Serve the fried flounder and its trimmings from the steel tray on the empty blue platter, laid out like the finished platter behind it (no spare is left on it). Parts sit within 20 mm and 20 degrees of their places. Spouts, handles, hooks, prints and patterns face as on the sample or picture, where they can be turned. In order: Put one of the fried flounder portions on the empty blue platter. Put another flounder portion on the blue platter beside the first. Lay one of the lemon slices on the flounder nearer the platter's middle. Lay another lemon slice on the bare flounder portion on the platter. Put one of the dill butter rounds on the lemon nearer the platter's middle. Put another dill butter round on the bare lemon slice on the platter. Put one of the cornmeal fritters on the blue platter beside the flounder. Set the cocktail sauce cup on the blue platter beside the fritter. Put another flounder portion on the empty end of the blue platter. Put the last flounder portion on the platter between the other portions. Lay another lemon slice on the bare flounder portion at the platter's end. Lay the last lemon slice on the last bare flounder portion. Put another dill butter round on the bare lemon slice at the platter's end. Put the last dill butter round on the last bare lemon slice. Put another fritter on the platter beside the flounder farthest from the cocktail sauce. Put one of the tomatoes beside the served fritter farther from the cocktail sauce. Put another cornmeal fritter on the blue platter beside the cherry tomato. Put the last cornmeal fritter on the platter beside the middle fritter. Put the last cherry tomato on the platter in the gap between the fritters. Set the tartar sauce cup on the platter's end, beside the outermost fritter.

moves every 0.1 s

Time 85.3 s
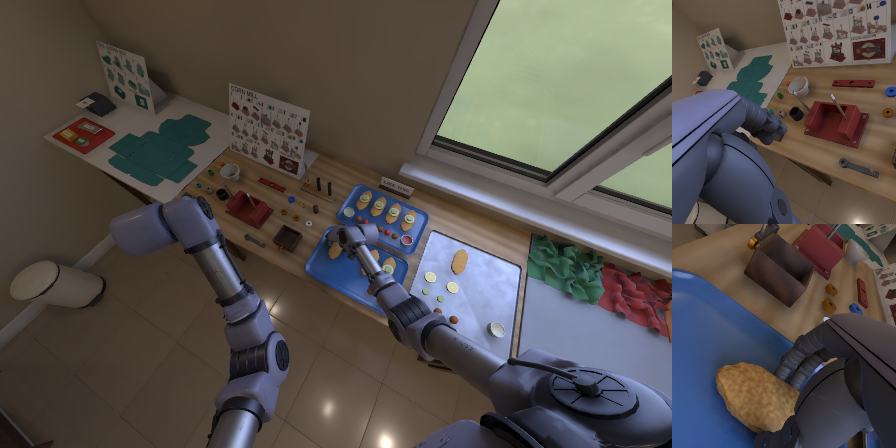C561 R500723346500600500413500550048t515513624i523576625m505576625r488542559l472539553e544646264 L414631318500600500542500409096t515512623i526395624m505394625r484394622l460398603e462630245

hold
Rt500499500i500501500m500501500
R500499500t500499500i500501500m500501500
R500492499t500497500i500503500m500503500
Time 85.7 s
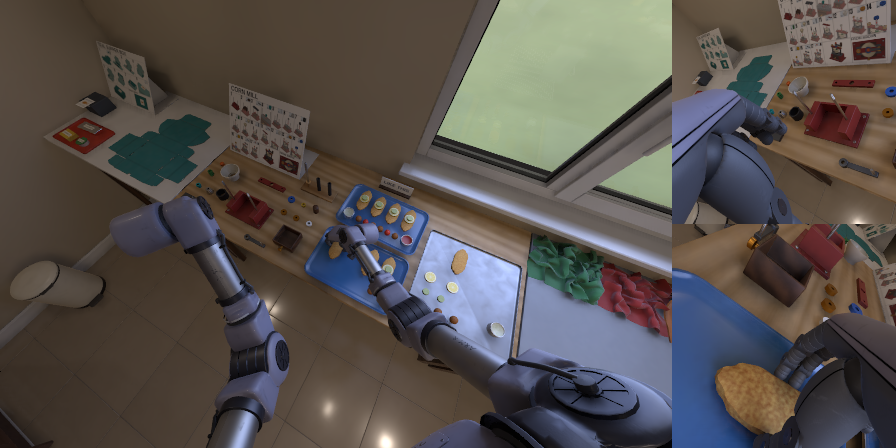C561 R500722346500600500413500550052t515511624i523577625m505578625r488542559l472539553e544646264 L414631318500600500542500409096t515512623i526395624m505394625r484394622l460398603e462630245

R503484499t500494500i501508500m500508500r500499502l500499502
R515477498t500492500i501511500m500511500r500499504l500499504
R529474496t500493500i501510500m500510500r500499505l500499504
R543480494t500496500r500499505l500499503
